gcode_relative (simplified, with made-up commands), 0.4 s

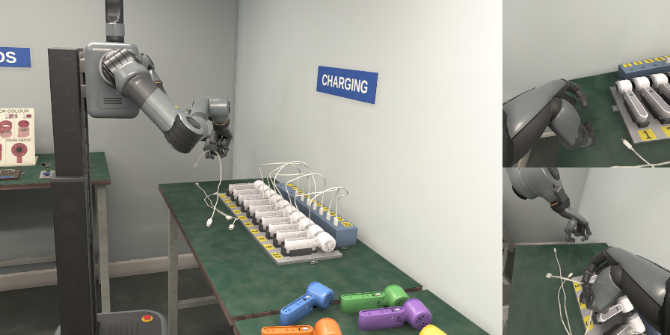R 412 46 213, -24 7 -97, 57 82 -8, 0, tips 18 38 108, 24 50 109, 6 45 63, -14 43 56. L 455 248 134, 13 -40 -91, -94 -34 2, 15, tips 17 -24 108, 26 -68 109, 6 -44 75, -13 -41 66. Base. Camera 145 -1721 627, 22 94 -25, 97 -22 5

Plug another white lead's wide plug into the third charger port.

T1 G91 G1 X2.8 Y-46.9 Z74.8 A2.0 B5.7 C13.0 S0.0
T2 G91 G1 X-14.0 Y-80.1 Z-18.6 A0.0 B0.0 C0.0 S15.4
